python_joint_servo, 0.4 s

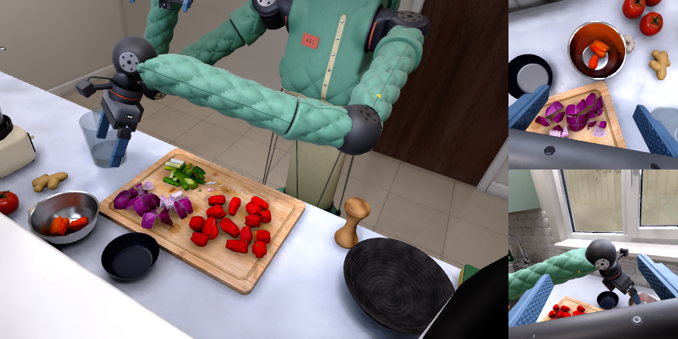R joints 42 38 -4 136 -129 72 15, 685 -247 470, 86 51 -7, 51 -85 10, 110. L joints 81 5 -69 74 -119 86 34, 934 -206 217, 36 -20 -91, -49 -87 0, 110. Torso joints 712. Camera 1350 366 695, -70 -34 -63, -49 87 8
right.servo_j([0.732, 0.661, -0.065, 2.380, -2.246, 1.251, 0.258])
right.gripper.move(0.110)
left.servo_j([1.414, 0.096, -1.199, 1.294, -2.082, 1.503, 0.585])
left.gripper.move(0.110)
torso.move(0.712)

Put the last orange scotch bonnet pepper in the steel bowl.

finish()
